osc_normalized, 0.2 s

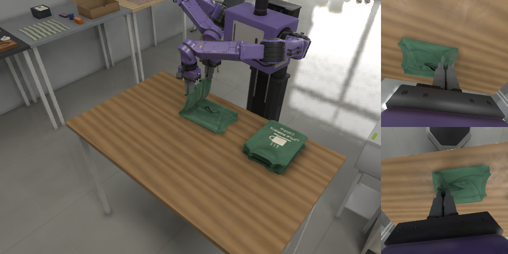R 364 -20 173, 6 -3 -100, -21 98 -4, 8. L 513 12 173, -4 -5 -100, 21 -98 4, 8. Base. Camera 1245 919 941, -48 -59 -65, -77 64 -2

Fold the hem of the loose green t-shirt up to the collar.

[-0.005, -0.068, -0.002, 0.007, 0.001, -0.053, 0.90, 0.002, -0.097, 0.000, 0.008, 0.002, -0.053, 0.85, 0.000, 0.000, 0.042]
